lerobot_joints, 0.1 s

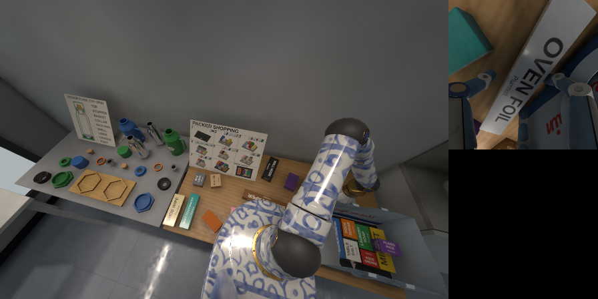R joints 12 63 -43 106 65 41 81, 366 -316 37, -2 0 -100, -100 -8 2, 82, tips 0 -58 146, 39 22 147, -38 22 147. Torso joints 575. Base. Camera 9 169 848, 55 14 -83, 26 -97 0
{"j1.pos": 12.4, "j2.pos": 63.1, "j3.pos": -42.5, "j4.pos": 105.9, "j5.pos": 65.3, "j6.pos": 40.8, "j7.pos": 80.9, "grip.pos": 58, "thumb_x.pos": 0.0, "thumb_y.pos": -58.4, "thumb_z.pos": 146.5, "index_x.pos": 38.8, "index_y.pos": 22.3, "index_z.pos": 146.7, "middle_x.pos": -38.5, "middle_y.pos": 22.2, "middle_z.pos": 146.9, "t1.pos": 575.0, "forward.pos": 0.0, "left.pos": 0.0, "turn_left.pos": 0.0}

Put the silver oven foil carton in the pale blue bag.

{"j1.pos": 12.4, "j2.pos": 63.0, "j3.pos": -42.5, "j4.pos": 105.9, "j5.pos": 65.3, "j6.pos": 40.8, "j7.pos": 80.8, "grip.pos": 50, "thumb_x.pos": 0.0, "thumb_y.pos": -42.4, "thumb_z.pos": 146.5, "index_x.pos": 32.8, "index_y.pos": 18.3, "index_z.pos": 147.7, "middle_x.pos": -32.5, "middle_y.pos": 18.2, "middle_z.pos": 147.9, "t1.pos": 575.0, "forward.pos": 0.1, "left.pos": 0.1, "turn_left.pos": 0.0}
